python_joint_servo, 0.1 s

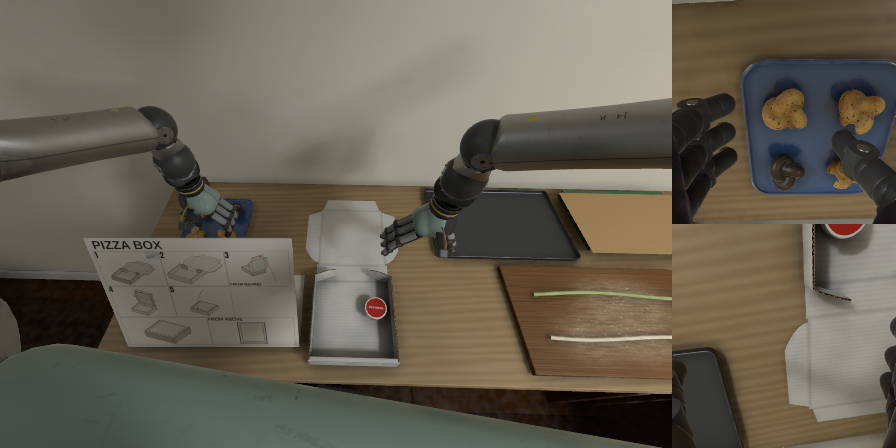R joints 105 29 -126 105 -54 7 67, 505 -130 162, 0 10 -99, -12 99 10, 126, tips 0 -82 141, 23 81 143, 0 81 143, -23 81 143. L joints 90 58 -113 89 -67 -1 33, 523 411 112, 1 1 -100, -2 100 1, 72, tips 0 45 145, 23 -43 147, 0 -44 147, -23 -44 147. Torso joints 932. Base. Head 9 54. Camera 128 12 748, 57 9 -82, 15 -99 0
right.servo_j([1.832, 0.500, -2.192, 1.834, -0.940, 0.128, 1.176])
right.gripper.move(0.126)
right.move_thumb(0.000, -0.082, 0.141)
right.move_index(0.023, 0.081, 0.143)
right.move_middle(0.000, 0.081, 0.143)
right.move_ring(-0.023, 0.081, 0.143)
left.servo_j([1.568, 1.015, -1.967, 1.559, -1.164, -0.010, 0.568])
left.gripper.move(0.072)
left.move_thumb(0.000, 0.045, 0.145)
left.move_index(0.023, -0.043, 0.147)
left.move_middle(0.000, -0.044, 0.147)
left.move_ring(-0.023, -0.044, 0.147)
torso.move(0.932)
base.move(0.000, 0.000, 0.000)
head.move(0.150, 0.950)

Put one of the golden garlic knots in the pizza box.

right.move_index(0.023, 0.081, 0.142)
right.move_middle(0.000, 0.081, 0.142)
right.move_ring(-0.023, 0.081, 0.142)
left.servo_j([1.553, 1.002, -1.966, 1.533, -1.152, -0.007, 0.571])
left.move_index(0.023, -0.044, 0.147)
left.move_ring(-0.023, -0.043, 0.147)
